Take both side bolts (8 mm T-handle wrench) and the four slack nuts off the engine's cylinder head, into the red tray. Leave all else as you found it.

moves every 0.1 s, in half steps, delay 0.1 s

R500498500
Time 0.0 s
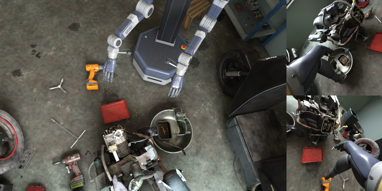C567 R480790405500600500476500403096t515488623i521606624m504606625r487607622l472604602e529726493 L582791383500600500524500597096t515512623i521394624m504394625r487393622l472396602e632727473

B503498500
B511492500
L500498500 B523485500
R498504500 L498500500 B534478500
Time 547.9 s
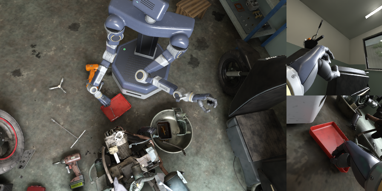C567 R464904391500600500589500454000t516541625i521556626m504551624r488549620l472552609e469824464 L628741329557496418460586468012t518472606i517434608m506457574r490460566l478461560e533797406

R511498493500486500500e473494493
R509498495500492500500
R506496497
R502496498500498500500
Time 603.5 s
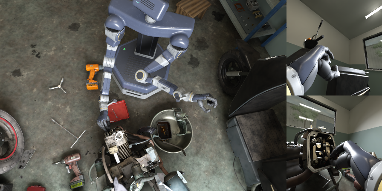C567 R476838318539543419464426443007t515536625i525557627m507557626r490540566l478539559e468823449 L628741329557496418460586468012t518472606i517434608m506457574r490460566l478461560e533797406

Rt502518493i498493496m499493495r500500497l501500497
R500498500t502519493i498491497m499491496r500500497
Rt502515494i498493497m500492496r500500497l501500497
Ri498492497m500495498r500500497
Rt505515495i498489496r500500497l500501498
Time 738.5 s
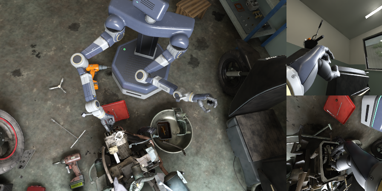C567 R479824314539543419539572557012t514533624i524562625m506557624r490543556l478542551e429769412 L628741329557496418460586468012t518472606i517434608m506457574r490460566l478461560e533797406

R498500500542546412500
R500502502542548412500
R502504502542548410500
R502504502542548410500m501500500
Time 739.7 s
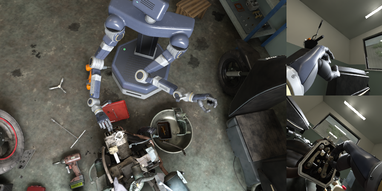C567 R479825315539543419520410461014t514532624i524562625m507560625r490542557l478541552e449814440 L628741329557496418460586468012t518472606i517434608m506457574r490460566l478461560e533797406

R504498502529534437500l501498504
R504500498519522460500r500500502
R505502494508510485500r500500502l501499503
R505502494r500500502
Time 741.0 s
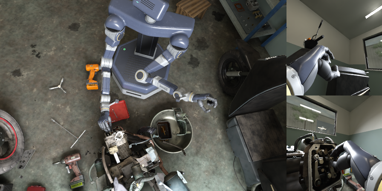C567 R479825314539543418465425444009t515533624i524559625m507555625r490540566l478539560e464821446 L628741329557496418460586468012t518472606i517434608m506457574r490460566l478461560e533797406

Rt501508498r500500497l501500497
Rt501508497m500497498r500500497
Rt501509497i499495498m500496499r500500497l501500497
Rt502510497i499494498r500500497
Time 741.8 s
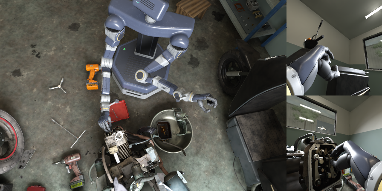C567 R479825314539543418465425444005t514536624i524556626m506555625r490540559l479539554e464821446 L628741329557496418460586468012t518472606i517434608m506457574r490460566l478461560e533797406

R500498498476472550500t503512496i498493497m499495498
R500498500464460574500t503514495i498492497m499495498l500501499
R500500500461456582500t502515494r499501499l500501499
R500500500461456584500i498491496m500497498
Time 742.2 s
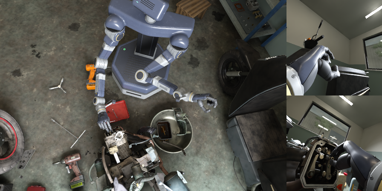C567 R479825313539543418509410457003t516536624i524557626m506553624r490541557l479540552e454817442 L628741329557496418460586468012t518472606i517434608m506457574r490460566l478461560e533797406

R500500500461456584500t500515495i497489496m500496498r500501499l500501499
R502498500461454584500
R502498500461454584500
R502498500461456584500t497513495r499501500
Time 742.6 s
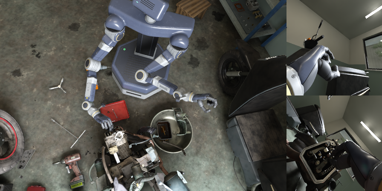C567 R479825313539542418569428496002t518538623i524558626m505552624r490542556l478541551e442805429 L628741329557496418460586468012t518472606i517434608m506457574r490460566l478461560e533797406

R502498500461458584500
R502500500461458584500t496511496i498489496m501498499
R502500500463456584500t496507497i499491497m501499499
R500500500463456582500t496508497
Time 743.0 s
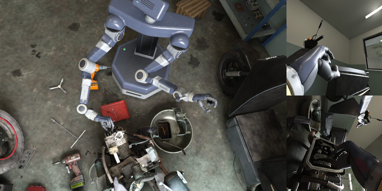C567 R479824313539542418592487537002t517538623i524558626m505552624r490542556l478541551e436791418 L628741329557496418460586468012t518472606i517434608m506457574r490460566l478461560e533797406

R500502500461458582500t496511496i497490496
R500502500461458582500t497512496i497488496m500497499
R498502500461458582500t498513495i497489496
R498502500461458582500t499514495m500496498
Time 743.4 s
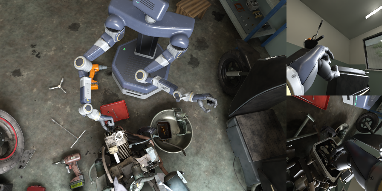C567 R480824313540543419563552558002t514537624i525556625m505552624r490542556l478541551e432777413 L628741329557496418460586468012t518472606i517434608m506457574r490460566l478461560e533797406

R498502498461460582500i497489496
R498500498461460582500
R496500498459458582500
R496500498459458582500t503515495i497492497m500494497
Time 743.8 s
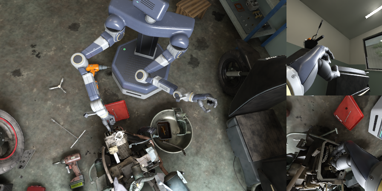C567 R480824314539543419499588547002t514537624i525555625m505553624r490542556l478541551e429764410 L628741329557496418460586468012t518472606i517434608m506457574r490460566l478461560e533797406

R496500498461458582500
R500498498469468563500
R500498498485484530500
hold
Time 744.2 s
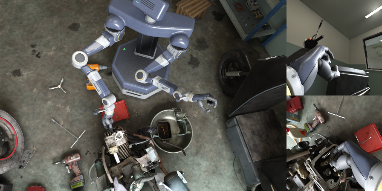C567 R480825314539543419445582517002t514537624i524555625m505553625r490542556l478541551e432751405 L628741329557496418460586468012t518472606i517434608m506457574r490460566l478461560e533797406

hold
R498498498
R498496500
R496496502
R496496504
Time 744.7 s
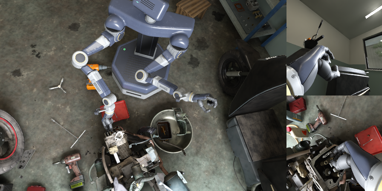C567 R480824314539544419443581516002t514538624i524556625m505553625r490542556l478541551e432750405 L628741329557496418460586468012t518472606i517434608m506457574r490460566l478461560e533797406

hold
hold
hold
R496496502t502514495
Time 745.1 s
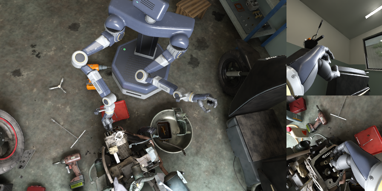C567 R480824314540544419443581516001t514538624i524556625m505553625r490542556l478541551e432750405 L628741329557496418460586468012t518472606i517434608m506457574r490460566l478461560e533797406

R495496506
R495494510
R497494512t502510497i498492498m501495498
R497492512
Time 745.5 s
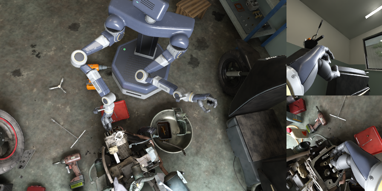C567 R478823315539543419444581516001t514539623i524557626m505553625r490542556l478541551e431750406 L628741329557496418460586468012t518472606i517434608m506457574r490460566l478461560e533797406

R496492514500502496500i498491497m501495497
R495492511508512479500t500509497
R495494508519522460500
R495496508529532439500
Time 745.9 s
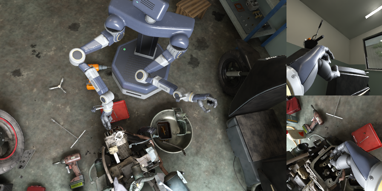C567 R477822318539543418454586523002t516538624i525557626m506553625r490542556l478541551e428749409 L628741329557496418460586468012t518472606i517434608m506457574r490460566l478461560e533797406

R495496510537540424500
R495494510539544416500t500511496
R497492510540544414500t500512495i497490496
R497494510540544414500t500514495i497489496m499494497
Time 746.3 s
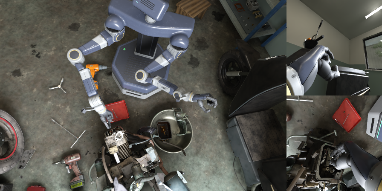C567 R476821319538543418517584552002t516539624i525557626m506553625r490543556l478541551e424759415 L628741329557496418460586468012t518472606i517434608m506457574r490460566l478461560e533797406

R495494510539544416500i497488495m499493496
R495494511539544416500t500514495
R497494512539544416500i497488496
R497496510539544416500
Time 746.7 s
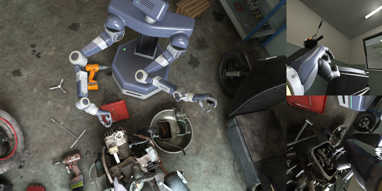C567 R475820322538543419576535555001t515539623i525557626m505553625r490543556l478541551e424775421 L628741329557496418460586468012t518472606i517434608m506457574r490460566l478461560e533797406

R497496510539544416500
R497494512537544416500
R497494512537544416500
R497494512539544416500t500509497i498492497m500496498
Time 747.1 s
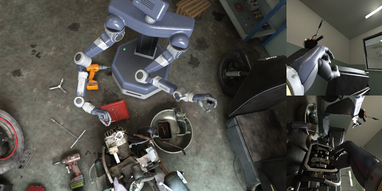C567 R474819324539543419590465525001t515539623i525557626m505553625r490543556l478541551e427790430 L628741329557496418460586468012t518472606i517434608m506457574r490460566l478461560e533797406

R497494512539544416500
R497494512539544416500
R499496510539544420500t500510497i497491497
R499496510532536433500t501512496m500495497
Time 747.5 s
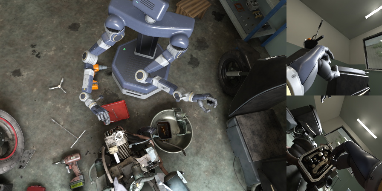C567 R473818326539543419551416480001t515539624i525557626m505553625r490543556l478541551e435806444 L628741329557496418460586468012t518472606i517434608m506457574r490460566l478461560e533797406

R499496508522526450500t501511497
R500496504513514473500t501512496i497490496
Rt500509497i498491497m501496498
R500500500500502500500
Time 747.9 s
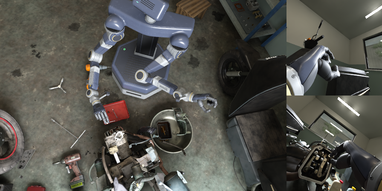C567 R473818327539543419518410461001t515539624i524557626m505553625r490543556l478541551e443814454 L628741329557496418460586468012t518472606i517434608m506457574r490460566l478461560e533797406

hold
hold
R501514508504496504500
R504536515511494507500
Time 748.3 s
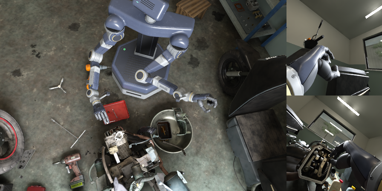C567 R473818327539543419519410461002t515539624i525557626m506553625r490543556l478541551e444814454 L628741329557496418460586468012t518472606i517434608m506457574r490460566l478461560e533797406

R508558521519492510500
R511574525525490513500
R511582529527490515500
R511584531527490515500t501510496i497490496
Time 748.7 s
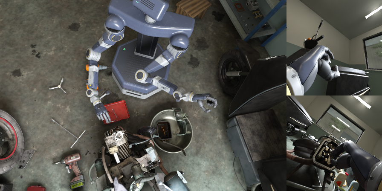C567 R475833332540558429529419449002t515539624i525557626m506553625r490543556l478541551e439812455 L628741329557496418460586468012t518472606i517434608m506457574r490460566l478461560e533797406

R509582531529492513500i497491496
R507582531530496515500
R504582533530496515500t501511496i497490497m499495497
R504582533530498515500t500510497i497490497
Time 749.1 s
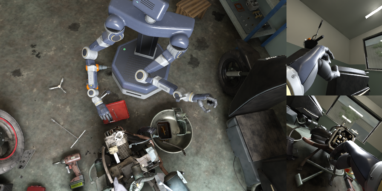C567 R476852340535576446539435435002t515539623i525557626m506553625r490543556l478541551e434807455 L628741329557496418460586468012t518472606i517434608m506457574r490460566l478461560e533797406

R502580532530500515500t500512496i497489496
R502578534530500517500t501514495m500494497
R500576536528502517500t501512495i497490496m501495497
R498574536528504517500t502514495m500494497
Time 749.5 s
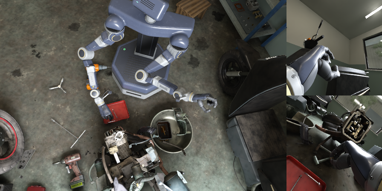C567 R476871348525590465546457423001t515539624i525556626m505553625r490543556l478541551e428801451 L628741329557496418460586468012t518472606i517434608m506457574r490460566l478461560e533797406

R494572536528506519500i497489496
R492568537528508519500
R488566537526508519500t501514495
R482564534520508516500
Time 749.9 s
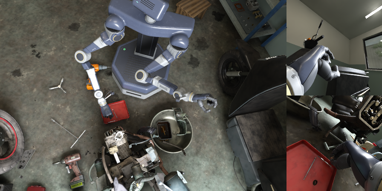C567 R474887357511598484546480413001t515539623i525557626m505553625r490543556l478541551e425795441 L628741329557496418460586468012t518472606i517434608m506457574r490460566l478461560e533797406

R486564521511504511500
R497562508t501511496i497490496m501495497
R502550502502500500500t501508497i497491497m501496498
R500536500
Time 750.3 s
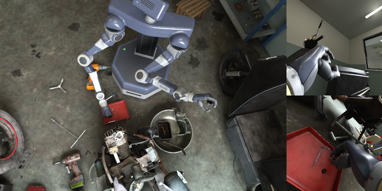C567 R472901361505599491545490411001t515539623i525557626m506553625r490543556l478541551e429798437 L628741329557496418460586468012t518472606i517434608m506457574r490460566l478461560e533797406

R500522500t500509497
R502514502
hold
hold
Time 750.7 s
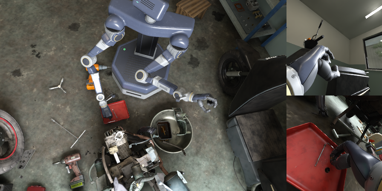C567 R472906361505599491545490411002t515539623i525558626m506553625r490543556l478541551e434803438 L628741329557496418460586468012t518472606i517434608m506457574r490460566l478461560e533797406

Rt500511496i498489496m500495497
Rt500513496i497488496
Rt500510497i498491497
Rt500503499i499497499m500498499
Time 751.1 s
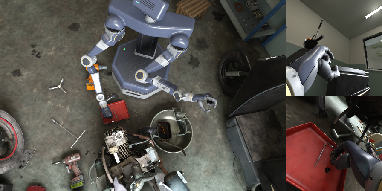C567 R472906361505600491545490411002t515539624i525557626m506553625r490543556l478541551e434803438 L628741329557496418460586468012t518472606i517434608m506457574r490460566l478461560e533797406

Rt500499500i499501500m500501500
Rt500497500i499502500m500502500
Rt500496500i499503500m500503500
Rt500495500i499503499m500504500
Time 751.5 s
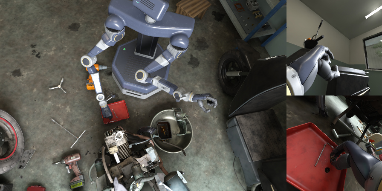C567 R472906361505600491545490411005t516538623i525561627m506555625r490543556l478541551e434803438 L628741329557496418460586468012t518472606i517434608m506457574r490460566l478461560e533797406

Rt500489501i499506499m500511500r500499502l500500503
R500500500t500488501i499505498m500511499r500498506l500499503
Rt499487502i500502499m500505500r500500505l501498506
Rt499489502i500499500r500500503l501499503
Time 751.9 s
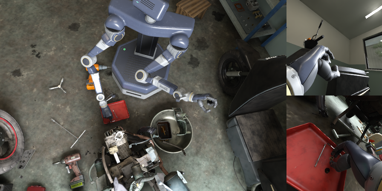C567 R472906361505599491545490411020t516531623i524566625m506566625r490541560l478541554e434803438 L628741329557496418460586468012t518472606i517434608m506457574r490460566l478461560e533797406

Rt499490502r500500502l500500503
Rm500499500r500500502l500500502
R500500502t499491501i500499500r500500502
R500482500t499492501r500500502
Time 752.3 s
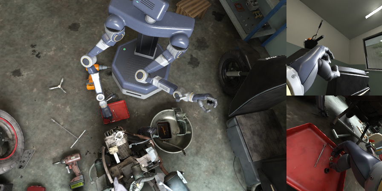C567 R472905361505600491545490411023t515527624i524565625m506565625r490541563l478540558e434803438 L628741329557496418460586468012t518472606i517434608m506457574r490460566l478461560e533797406

R500460500l501500501
R506436499498500498500t500504500
R516426500497498494500t501508500r500499501
R530436501494494485500t501508500l500499501
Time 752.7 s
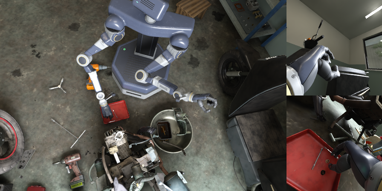C567 R473895361506599490545489411027t515523625i524564625m506565625r490541565l479540559e428796436 L628741329557496418460586468012t518472606i517434608m506457574r490460566l478461560e533797406

R542452499488492477500t500505500i500498500m500498500
R543454493483492472500t500504499
R538448488479492474500t500509498i499495499m500495499r500500498l500500498e521550565
R528442483477494475500t500504499i500498499m500499499r501500500l501500500e526546559
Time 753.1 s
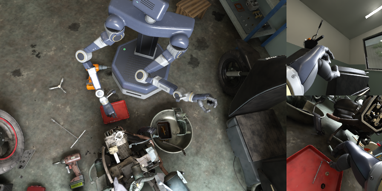C567 R482884359524595482546472416017t515531624i524562625m506563625r490540566l478539560e426797444 L628741329557496418460586468012t518472606i517434608m506457574r490460566l478461560e533797406

R520438480474496477500t500499500i500501500m500501500r500500501e529540551
R513434477472498479500l500500501e531536544
R509432475472500481500t500498501e534534536
R505430472470502483500
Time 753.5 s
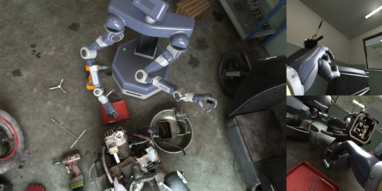C567 R486870354539585464542449425016t515532624i524562625m506563625r490540566l479539560e432806455 L628741329557496418460586468012t518472606i517434608m506457574r490460566l478461560e533797406

R501430470470506485500
R497430470469508487500
R495432471469508489500
R493434473469510491500
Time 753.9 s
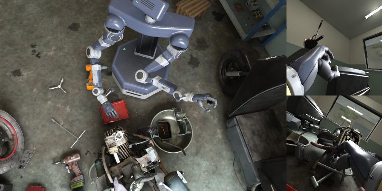C567 R487854347546570445532429437016t515532625i524562625m506563625r490540566l478539560e440812461 L628741329557496418460586468012t518472606i517434608m506457574r490460566l478461560e533797406

R491434473469512493500
R489434475468514495500
R488440477470514495500
R494452481476512495500
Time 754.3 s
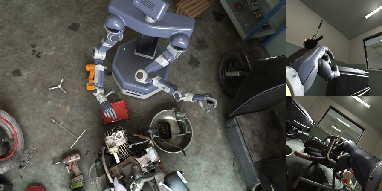C567 R484839340543552426523415453016t515532625i524562625m506563625r490540566l478539560e449817463 L628741329557496418460586468012t518472606i517434608m506457574r490460566l478461560e533797406

R504468484482510496500
R507484487495514487500
R507498489509516475500
R505504489513516469500
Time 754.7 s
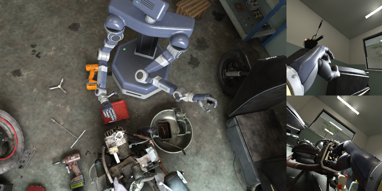C567 R485833336539543419512410458016t515532625i524562625m506563625r490540566l478539560e457821462 L628741329557496418460586468012t518472606i517434608m506457574r490460566l478461560e533797406

R507506489515516470500
R507504491515516470500
R505504490513516469500
R507504491513516471500
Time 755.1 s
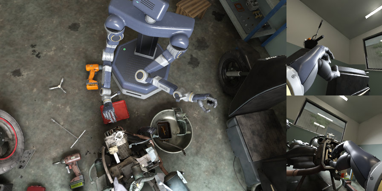C567 R486834334539543419486416448016t515532625i524562625m506563625r490540566l478539560e465823463 L628741329557496418460586468012t518472606i517434608m506457574r490460566l478461560e533797406

R507504491513516471500
R505504489513516469500
R505504489515516471500
R505504492513514475500
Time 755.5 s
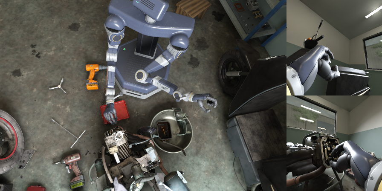C567 R487835331539542419461428443016t515532625i524562625m506563625r490540566l478539560e473824463 L628741329557496418460586468012t518472606i517434608m506457574r490460566l478461560e533797406

R504502496508510483500
R502500498505506490500
hold
R500498500500502498500
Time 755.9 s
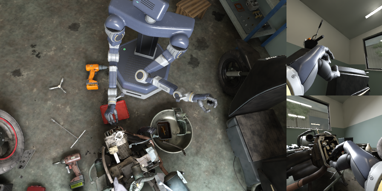C567 R488836330539543419449436442016t515532625i524562625m506563625r490540566l478539560e477825463 L628741329557496418460586468012t518472606i517434608m506457574r490460566l478461560e533797406

hold
hold
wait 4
R500498500
Re510500499
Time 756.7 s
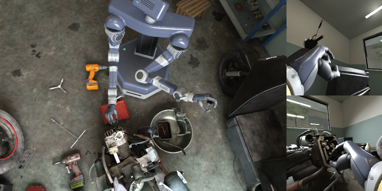C567 R488836330539543418449437442016t515532625i524562625m506563625r490540566l478539560e477825463 L628741329557496418460586468012t518472606i517434608m506457574r490460566l478461560e533797406

hold
hold
R498500502
hold
